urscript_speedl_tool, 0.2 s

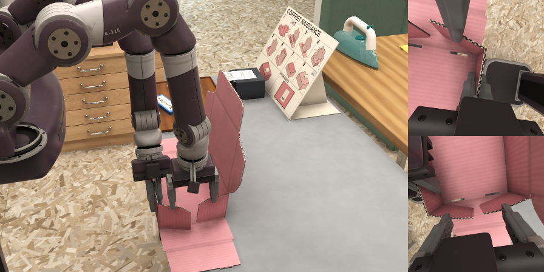R -39 741 937, -2 99 16, 97 -1 23, 89. L -136 796 981, 9 91 -42, -97 -1 -23, 7. Base. Camera 1632, -1 52 86, 100 2 0

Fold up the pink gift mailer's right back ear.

speedl(in_tool([0.030, -0.005, 0.017, 0.00, 0.00, 0.00]), a=5) # right
rq_move(12) # right
speedl(in_tool([0.000, 0.000, 0.000, 0.00, 0.00, 0.00]), a=5) # left
rq_move(254) # left
set_base([0.000, 0.000, 0.00])
